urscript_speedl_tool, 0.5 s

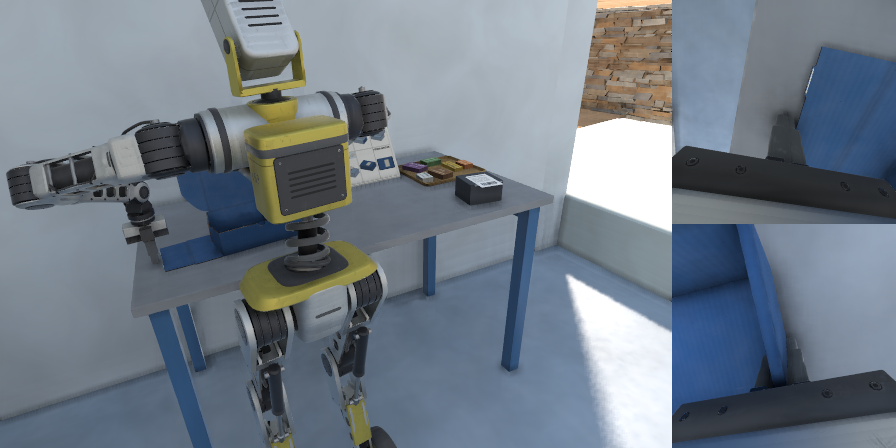R -185 556 1243, -15 94 31, 89 0 45, 9. L -577 559 1050, 0 100 0, 90 0 45, 0. Base. Camera 575, -3 42 91, 100 8 0

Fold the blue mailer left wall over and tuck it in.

speedl(in_tool([0.000, 0.000, 0.000, 0.00, 0.00, 0.00]), a=5) # right
rq_move(239) # right
speedl(in_tool([0.000, 0.026, -0.001, -0.07, -0.01, 0.00]), a=5) # left
rq_move(254) # left
set_base([0.000, 0.000, 0.000])
